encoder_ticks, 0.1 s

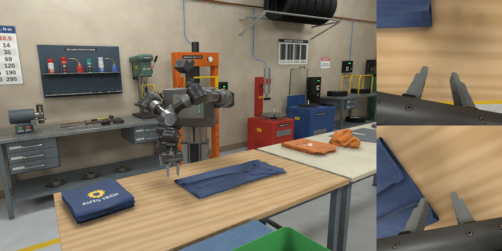R joints 97 -11 -128 57 -59 26 -42, 603 -5 102, -1 0 -100, 43 -90 0, 43. L joints 104 -20 -123 88 -52 14 45, 431 -96 101, 0 0 -100, 44 -90 0, 42. Torso joints 762. Base. Camera 1899 341 621, -96 -19 -19, -19 98 -3
3153,1923,596,2701,1376,2347,1567,43,3230,1821,648,3049,1453,2211,2560,42,762,0,0,2048

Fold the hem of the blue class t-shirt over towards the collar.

3153,1924,597,2703,1376,2346,1568,43,3230,1821,648,3050,1453,2210,2561,42,762,20,1,2118
